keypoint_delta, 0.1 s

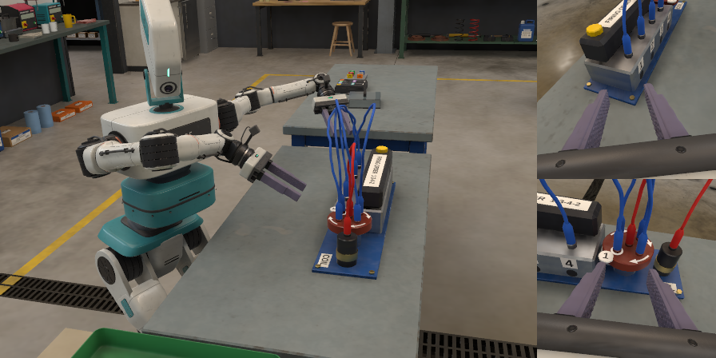R 60 666 1509, 83 51 -23, -27 0 -96, 60. L 242 666 2029, 22 51 -83, -97 1 -25, 51. Base. Camera 826, -1 38 92, 100 4 0

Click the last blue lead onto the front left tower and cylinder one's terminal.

R483493498492513501492512501 L499491518489515507507515512 B500500500
